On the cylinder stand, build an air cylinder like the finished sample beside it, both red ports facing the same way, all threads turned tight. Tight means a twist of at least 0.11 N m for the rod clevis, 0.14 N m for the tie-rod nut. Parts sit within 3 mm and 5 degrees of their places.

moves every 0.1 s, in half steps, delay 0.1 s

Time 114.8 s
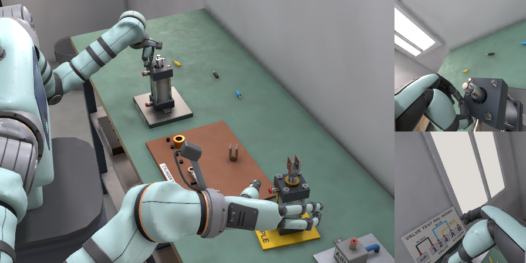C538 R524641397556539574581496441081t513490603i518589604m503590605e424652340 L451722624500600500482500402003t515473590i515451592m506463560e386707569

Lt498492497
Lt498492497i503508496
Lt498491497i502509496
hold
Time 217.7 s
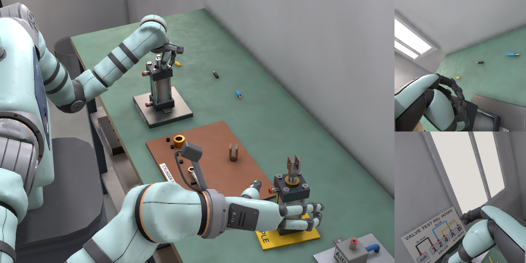C538 R524641397556539574581496441081t513490603i518589604m503590605e424652340 L467723618500600500482500402002t510472590i519452591m506463562e403709562

hold
Lt496500500i503500500
Lt495503500i504497500
Li504496500
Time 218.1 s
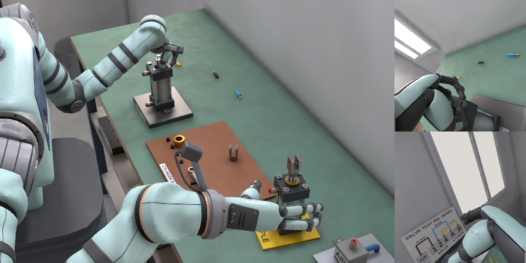C538 R524641397556539574581496441081t513490603i518589604m503590605e424652340 L467723618500600500482500402000t508471590i522453592m506463562e403709562

Lt500504500i500495500
Lt506503500i495495500
Lt510503500i491496500
Lt510502500i492498500
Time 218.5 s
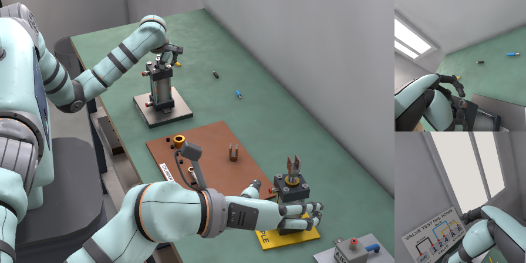C538 R524641397556539574581496441081t513490603i518589604m503590605e424652340 L466723618500600500482500402008t508475590i521447592m506463562e403709562

Lt506499499i495502499
Lt503495498i499507498
Lt501491497i501510497
Lt499492497i502509497
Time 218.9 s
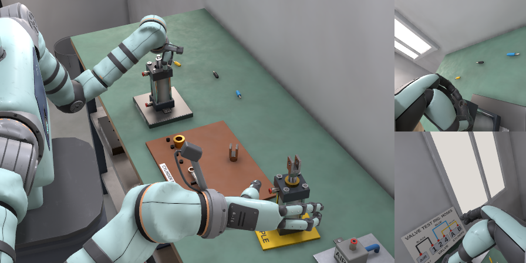C538 R524641397555539574581496441081t513490603i518589604m503590605e424652340 L466723618500600500482500402007t515475590i515448591m506463562e403709562

hold
Lt498492497
Lt498492497i501508497
Lt498492497
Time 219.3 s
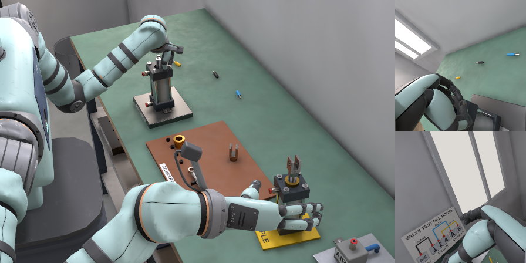C538 R524641397556539574581496441081t513490603i518589604m503590605e424652340 L466723618500600500482500402004t514473590i517451591m506463562e403709562

Lt498491497i502508497
Lt498491497
Lt499490497i501508497
hold
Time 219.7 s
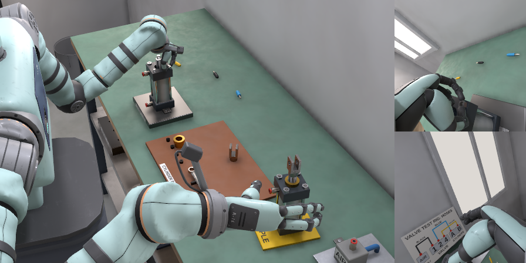C538 R525641397555539574581496441081t513490603i518589604m503590605e424652340 L467723618500600500482500402001t509472590i520453591m506463562e403709562

Lt497499500i502501500
Lt496502500i504498500
Lt495503500i504496500
Lt498503500i502496500
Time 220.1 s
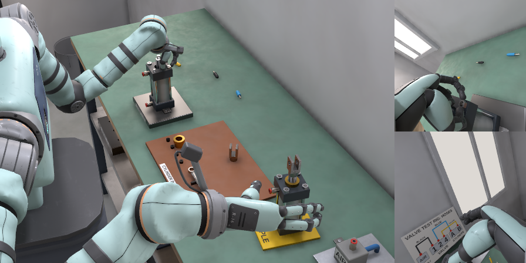C538 R524641397555539574581496441081t513490603i518589604m503590605e424652340 L466723618500600500482500402001t506471590i523452592m506463562e403709562

Lt504504500i497495500
Lt509504500i492496500
Lt511503500i491497500
Lt508500499i494500499
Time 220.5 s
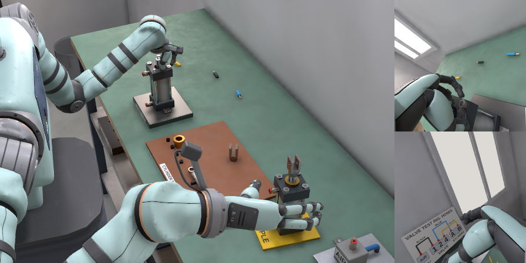C538 R524641397556539574581496441081t513490603i518589604m503590605e424652340 L466723618500600500482500402008t508475590i521447592m506463562e403709562

Lt504496499i498505499
Lt501492498i500509498
Lt500491497i501510497
Lt498493497
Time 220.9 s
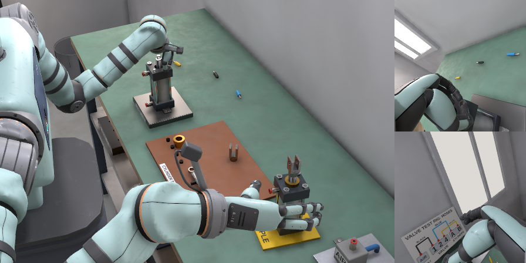C538 R524641397556539574581496441081t513490603i518589604m503590605e424652340 L466723618500600500482500402004t516474590i515450591m506463562e403709562

Lt498493497
Lt498492497i502508496
Lt497492497
Li503508496
Lt497491497i502509496
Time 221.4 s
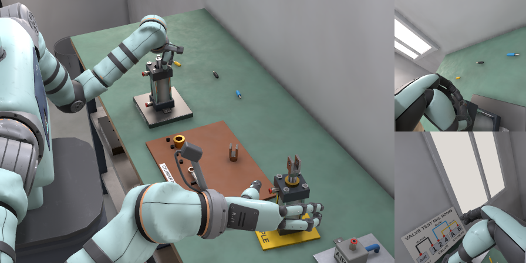C538 R524641397556539574581496441081t513490603i518589604m503590605e424652340 L467723618500600500482500402004t514473590i516450592m506463562e403709562

hold
Lt500491497i500508496
Lt501491497
Lt501495499i500504498
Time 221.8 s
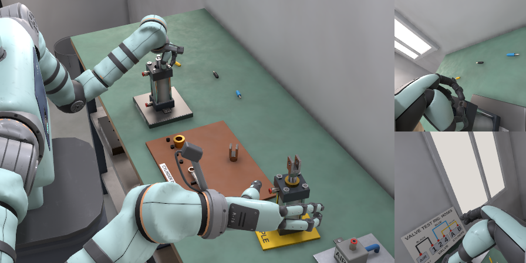C538 R525641397555539574581496441081t513490603i518589604m503590605e424652340 L467723618500600500482500402001t509471590i520453591m506463562e403709562

Lt498500500i502500500
Lt495503500i503496500
Lt497504500
Lt501504500i499495500
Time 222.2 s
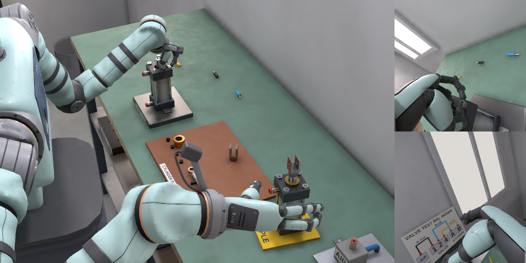C538 R524641397556539574581496441081t513490603i518589604m503590605e424652340 L466723618500600500482500402000t507471590i523453591m506463562e403709562

Lt506504500i494495500
Lt509503500i492496500
Lt499500500i501500500
Lt501500500i500499500
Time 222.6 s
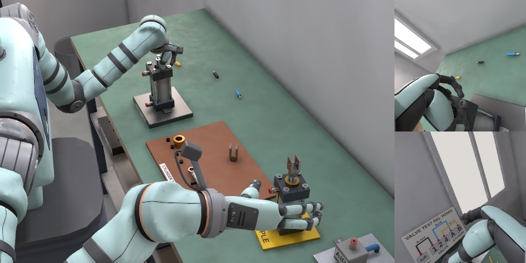C538 R524641397556539574581496441081t513490603i518589604m503590605e424652340 L466723618500600500482500402008t509475590i521447591m506463562e403709562

Lt503501500i496498500m499501501
hold
hold
L497500501
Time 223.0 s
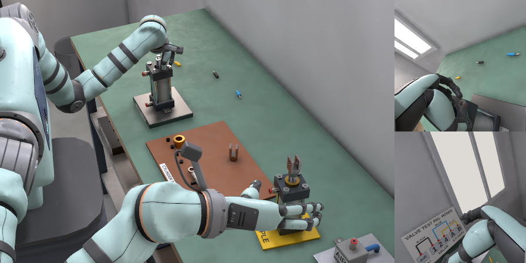C538 R524641397556539574581496441081t513490603i518589604m503590605e424652340 L466723618500600500482500402010t513476590i516445591m505463563e403709562

hold
hold
hold
Lt500495500i500504500
hold
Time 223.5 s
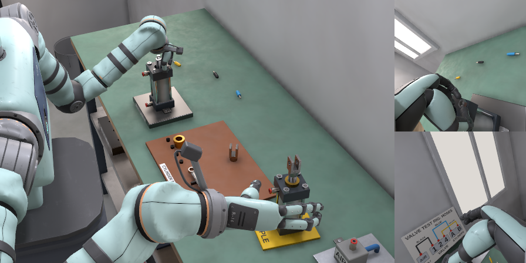C538 R524641397556539574581496441081t513490603i518589604m503590605e424652340 L466723618500600500482500402010t514477590i515444591m505464563e402709562

Li500505500
Lt500502500i500505500
hold
Li500501500
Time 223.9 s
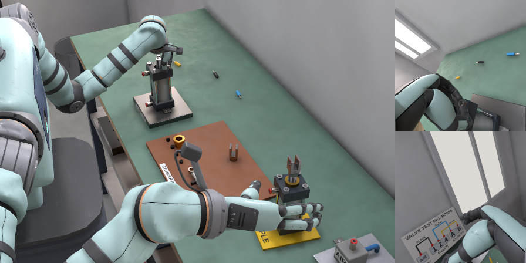C538 R524641397556539574581496441081t513490603i518589604m503590605e424652340 L466723618500600500482500402006t514475590i515449592m505464563e402709562

Lt501498499i501502499m500500499
Lt501495498i501504498m500500497
Lt501494498i501505497
Lm501500497
Lt501495499i501506498m501500497
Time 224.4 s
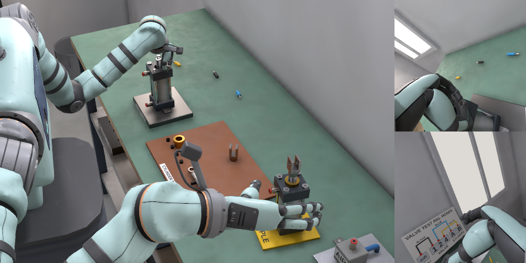C538 R524641397556539574581496441081t513490603i518589604m503590605e424652340 L466723618500600500482500402004t515474590i516451591m505464560e402709562

hold
Lt501494498m500500497
hold
Lm500500497
hold
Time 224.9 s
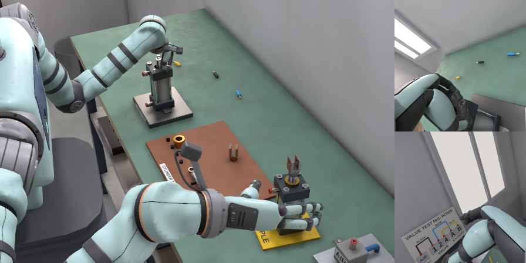C538 R524641397556539574581496441081t513490603i518589604m503590605e424652340 L466723618500600500482500402004t515474590i516451592m506464556e402709562

hold
Lm500499498
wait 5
Lt501496498i501503498m500500501
Lt500502500i500496500m500500502
Lt500503500i500495500
Lt501503500i499496500m500500502
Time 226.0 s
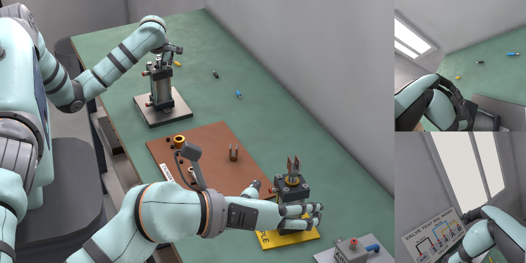C538 R524641397556539574581496441081t513490603i518589604m503590605e424652340 L466723618500600500482500402005t515474590i516450591m506463554e402709562

Lt502502500m500500502
L499498502i499499500
Lt502500500i499500500m500500502
Lt501497500i500503500
Lt500493498i501508498
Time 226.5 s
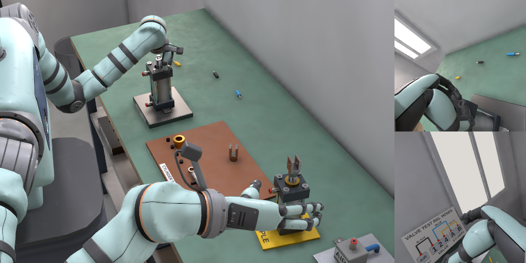C538 R524641397556539574581496441081t513490603i518589604m503590605e424652340 L466723618500600500482500402009t517476590i515446591m506463557e402709562

Lt500490497i502511497m500500501
Lt498492497
hold
Lt497492497i501508497
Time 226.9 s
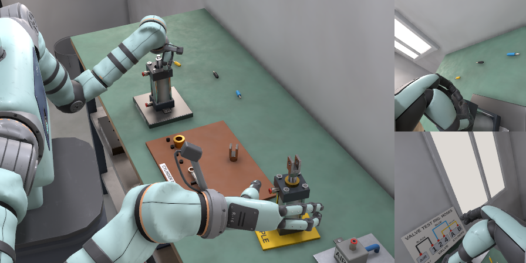C538 R524641397556539574581496441081t513490603i518589604m503590605e424652340 L466723618500600500482500402004t517474590i516451592m506463558e402709562

hold
Lt497491497i502508496
Li502509496m500500501
Lt498490496i502509496
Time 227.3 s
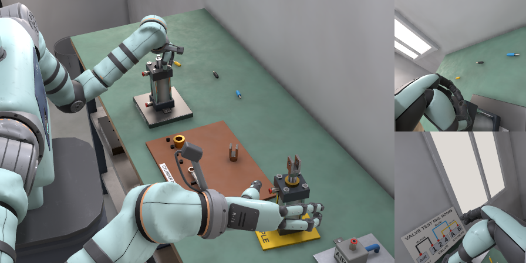C538 R525641397555539574581496441081t513490603i518589604m503590605e424652340 L467723618500600500482500402004t513473591i517451592m506463558e403709562

Lt499490496
hold
Lt497499500i502500500
Lt496502500i504498500
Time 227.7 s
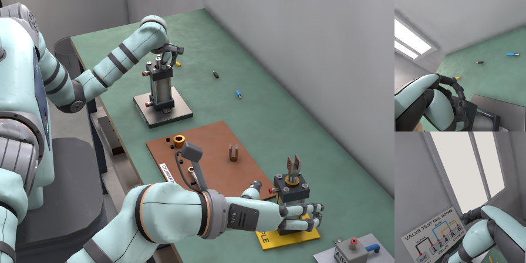C538 R525641397555539574581496441081t513490603i518589604m503590605e424652340 L467723618500600500482500402001t509471590i521453592m506463559e403709562

Lt496503500i504497500
Lt499503500i501496500
Lt505503500i496495500
Lt509503500i492496500
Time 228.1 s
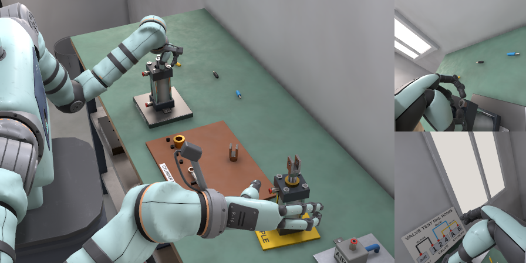C538 R524641397556539574581496441081t513490603i518589604m503590605e424652340 L466723618500600500482500402005t506474590i524449592m506463559e402709562

Lt510502500i492497500
Lt507500499i495502499
Lt503496499i498508498
Lt501491498i501512497
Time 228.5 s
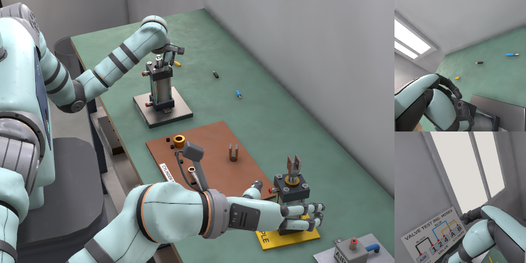C538 R525641397555539574581496441081t513490603i518589604m503590605e424652340 L467723618500600500482500402009t517476590i516445592m506463559e403709562

Lt498491498i501513496
hold
hold
Lt497492497i502512495
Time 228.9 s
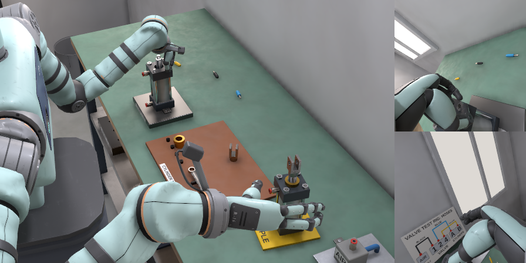C538 R525641397555539574581496441081t513490603i518589604m503590605e423652340 L468723618500600500482500402005t516473591i515447593m506463559e403709562

Li503512494
Lt496492496
hold
Lt495492497i501509496
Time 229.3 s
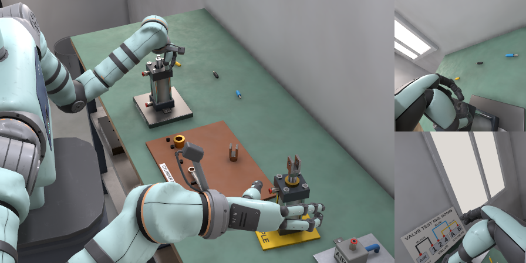C538 R525641397555539574581496441081t513490603i518589604m503590605e423652340 L468723618500600500482500402001t516471590i518453591m506463559e403709562

hold
Lt493500500i503500500
Lt493502499i503497500
Lt493503499i504495500
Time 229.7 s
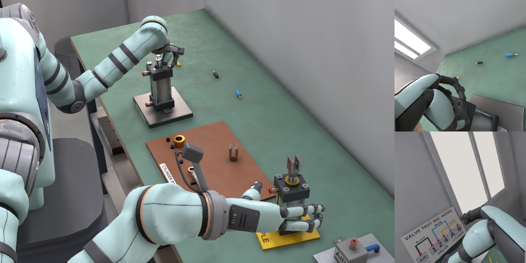C538 R525641396555539574581496441081t513490603i518589604m503590605e424652340 L467723617500600500482500402000t512470591i521455591m506463559e403709562

Lt497503499i502496500
Lt503503500i498495500
Lt508503500i493496500
Lt510502500i491497500
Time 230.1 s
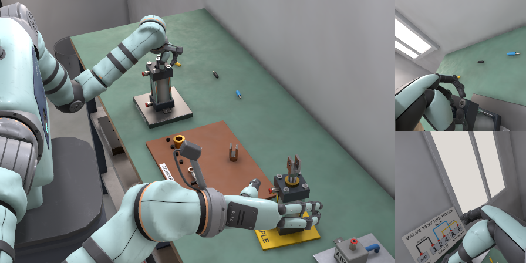C538 R524641397555539574581496441081t513490603i518589604m503590605e424652340 L466723618500600500482500402006t508474590i523448591m506463559e402709562

Lt508501500
Lt504497499i497504499
Lt501493498i500508498
Lt500490497i502511497
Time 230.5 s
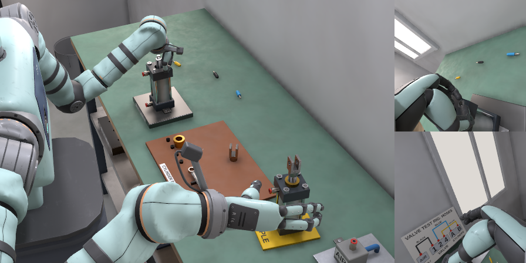C538 R524641397555539574581496441081t513490603i518589604m503590605e424652340 L466723618500600500482500402006t517475589i515448591m506463559e402709562

Lt498493498
Lt498493498
hold
Lt497492497
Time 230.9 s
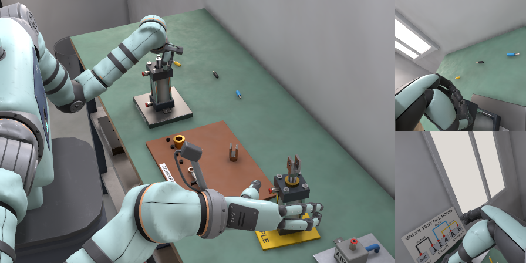C538 R524641397556539574581496441081t513490603i518589604m503590605e424652340 L466723618500600500482500402003t516473590i516451592m506463559e402709562

Li502508496
Lt497492497
Lt498491497
Li500508496
